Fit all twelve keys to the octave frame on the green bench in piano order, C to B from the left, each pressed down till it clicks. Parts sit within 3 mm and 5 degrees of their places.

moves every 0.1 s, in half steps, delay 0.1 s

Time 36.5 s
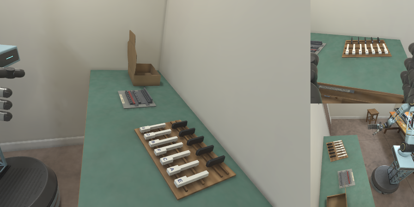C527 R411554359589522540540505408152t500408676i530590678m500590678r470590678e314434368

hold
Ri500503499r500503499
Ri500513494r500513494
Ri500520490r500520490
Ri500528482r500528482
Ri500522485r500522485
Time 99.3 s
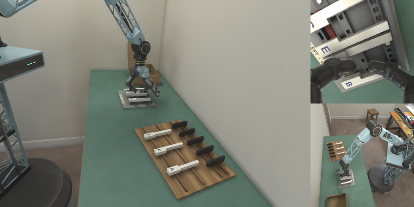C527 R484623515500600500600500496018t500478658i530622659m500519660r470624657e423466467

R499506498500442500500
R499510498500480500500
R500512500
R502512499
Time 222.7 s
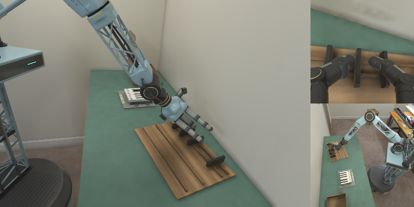C527 R549617429569570520543483412022t500476676i530625657m500522678r470625657e430480394

R497534499
R499532498
R500522500
hold
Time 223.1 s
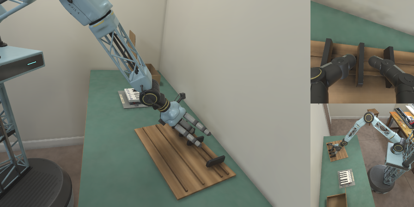C527 R548624429569570521544483412022t500476676i530625657m500522678r470625657e432484393

hold
Rt500501500m500499500
Rt500504500m500496500
Rt500505500m500495500
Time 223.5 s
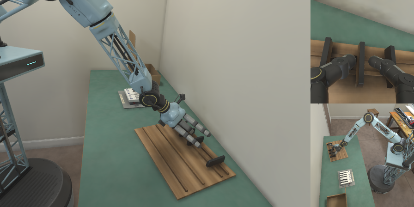C527 R548625429569570521544483412022t500477676i530625657m500521678r470625657e432485393

Rt500505500m500495500
Rt500505500m500495500
Rt500505500m500495500
Rt500505500m500495500
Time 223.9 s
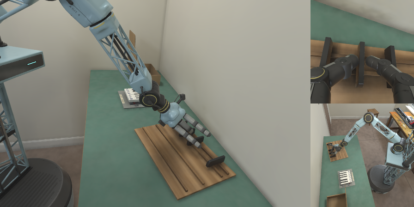C527 R548625429569570520544483412012t500481676i530625657m500516678r470625657e432485393

Rt500505500m500495500
Rt500504498i500499501m500492497r500499501
Rt500511495i500493506m500481491r500494505
Rt500517491m500472485r500493506
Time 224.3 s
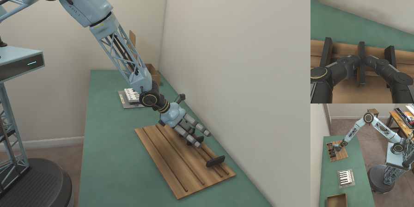C527 R548625429569570520544483412006t500484676i530624657m500513679r470624657e432485393

R500488500t500518491i500493506r500492506
R500474500t500518491i500492506m500472485r500492506
R500464500t500518492i500492506r500492506
R498466501i500492506r500492505
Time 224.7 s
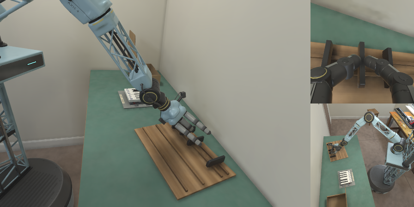C527 R548621429569570520544483412003t500486675i530615665m500512678r470615665e431483393

R498478501i500492505r500492505
Ri500492505r500492505
R500500500i500495503r500492505
Ri500494503r500492505
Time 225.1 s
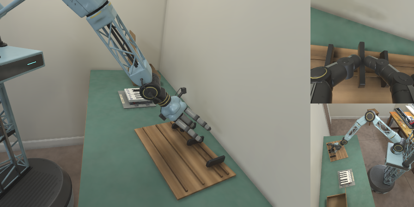C527 R548617429569570520544483412003t500486675i530605671m500512678r470605671e429480393

Rr500491504
hold
R498496501i500496502r500495502
R494480506
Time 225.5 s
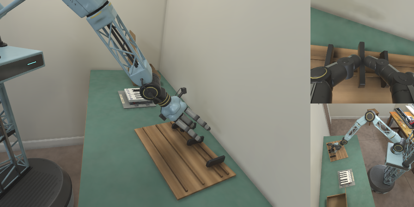C527 R548617429569570520544483412003t500486675i530600674m500512678r470595676e429480393

R488464519i500496502
R474460542500502500500
R460466565501506502500
R450476583
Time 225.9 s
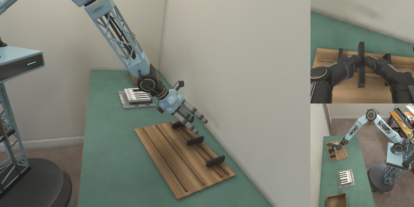C527 R544610435569570520543483411003t500486675i530597676m500512678r470594676e427473397

R445486589500504500500
R443494590500504500500
R442496593501504502500
R441498594501504502500e486470603
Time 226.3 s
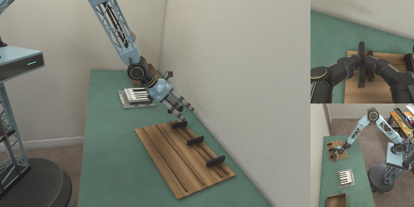C527 R532607454569570518540484410003t500486675i530596676m500512678r470594676e425463416

R442500593500504500500e486474606
R443502594498506501500e484478599
R444502592499506503500e481482594
R441502591501504502500e477484592
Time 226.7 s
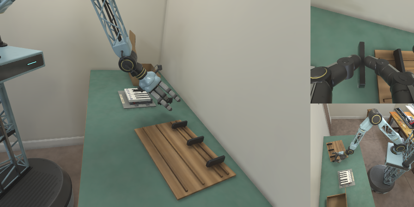C527 R520607474570570516537484408003t500486675i530596676m500512678r470594676e422457436

R442500593501504502500e475486591
R442500593501506502500
R442500593
R441500591500504500500
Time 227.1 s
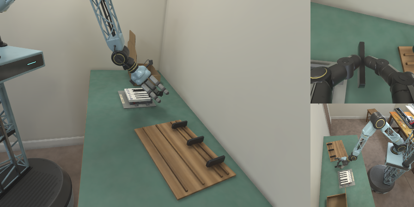C527 R508607494570570515534486407003t500486675i530596676m500512678r470594676e417454455

R441500591500504500500
R441502594500504500500
R442504593499504503500
R443506590499504503500
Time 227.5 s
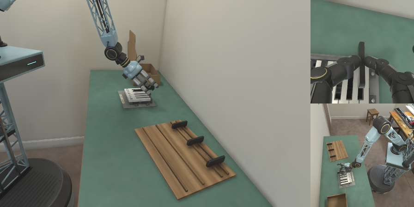C527 R495608514570570513532486406003t500486675i530596676m500512678r470594676e410453472

R444512587500504500500
R450522578500506500500
R459530563
R475534539500502500500
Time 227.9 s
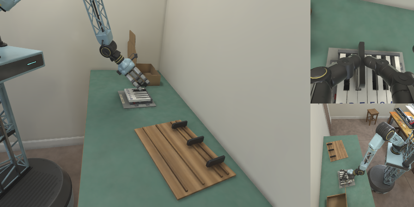C527 R484611532570571510528486405003t500486675i530596676m500512678r470594676e404455488

R488530519
R497516507
hold
hold
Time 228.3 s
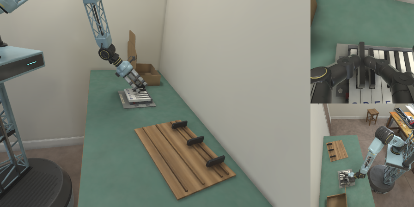C527 R482616536570571510528486405003t500486675i530596676m500512678r470594676e404460494

hold
hold
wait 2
R501500497
hold
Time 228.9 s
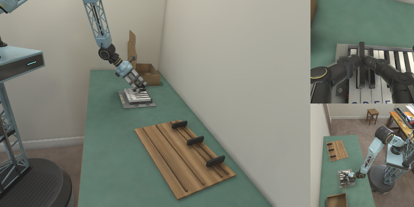C527 R482616536570571510528486405003t500486675i530596676m500512678r470594676e404460493

hold
hold
R498502501497502511500e485494510
R498506501494502520500
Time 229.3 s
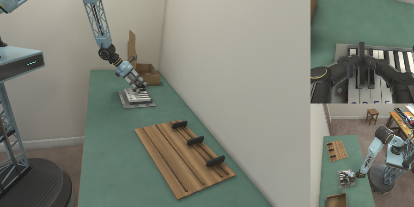C527 R482617535569572510528486405003t500486675i530596676m500512678r470594676e404460493

R499508503496500517500
R501512502
R506512499
R507508503
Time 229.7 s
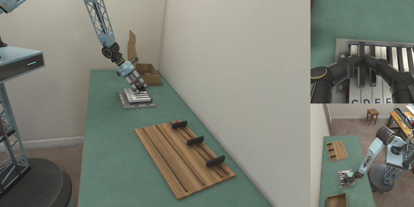C527 R482619536562578508529487405003t500486675i530596676m500512678r470594676e402460495

R500506500502500492500
R495506496504500483500
R495506496505500485500
R496504500504500491500
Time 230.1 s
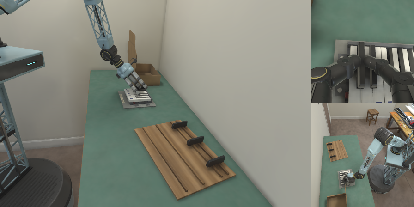C527 R482620536567573509528486405003t500486675i530596676m500512678r470594676e405462495

hold
R497500499502500499500
hold
R500500500
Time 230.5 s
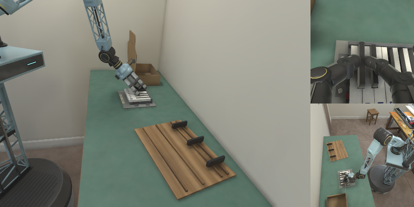C527 R481621536569571510527487405003t500486675i530596676m500512678r470594676e406463495

Rt500514494i500499500m500479490
Rt500505498m500492497
Rt500499500i500501500m500500501
Ri500501500m500501500
Rt500499500
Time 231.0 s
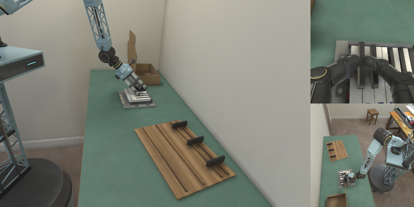C527 R481621536569571510527487405005t500485676i530596676m500513678r470594676e406463494

Rm500500499
Rt500497499m500502499
Rt500495499m500504499
hold
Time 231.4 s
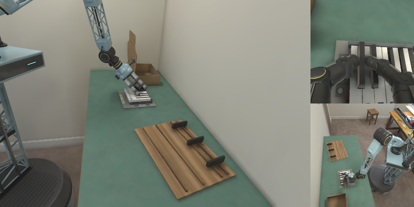C527 R481621536569571510527487405009t500483676i530596676m500515678r470594676e406463494

Rt500497500i500510494m500503500r500511494
Rt500499501i500516491r500520489
R499494498499496494500i500520487m500501501r500520489
R497490499498494489500i500516489r500515490
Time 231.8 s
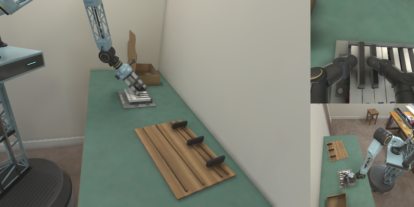C527 R481621536569571510527487405016t500479675i530604672m500518677r470603672e406463494

R498490501499494487500i500513490r500512491
R498492501499494487500r500509492
Ri500505496r500507494
R500496500i500502498
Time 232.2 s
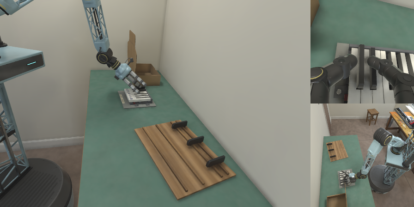C527 R481619536574566512530484406017t500479676i530621660m500519678r470620661e406464495

hold
Rt500502500m500498500
Rt500505500i500502498m500495500
Rm500495500
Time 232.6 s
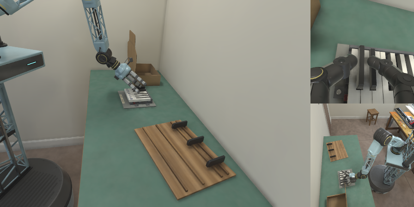C527 R481618536575564513531483406017t500479676i530622659m500519678r470624657e406464495

Rt500505500m500495500
Rt500505500m500494500
Rt500505500m500495500
Rt500505500m500494500
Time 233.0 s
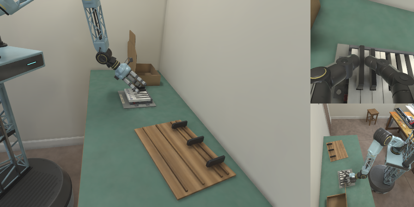C527 R481618536575564513531483406005t500485676i530621660m500513678r470624657e406464495

Rt500505500m500495500
R500502500t500503499i500503497m500494498
R500506500t500511495i500500499m500482491r500496504
R502510499t500507497i500491507m500488495r500493506
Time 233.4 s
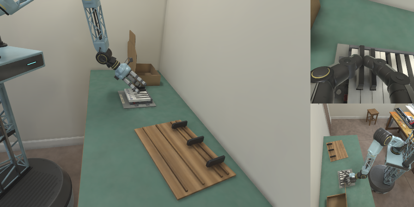C527 R481618536575564513531483406000t500489676i530621660m500509679r470624657e406464495

R502512499t500505498m500491497r500493506
R502514499t500506498i500499501m500490496r500492506
R503518501i500505496m500489496r500493505
R504520502t500507497m500488495
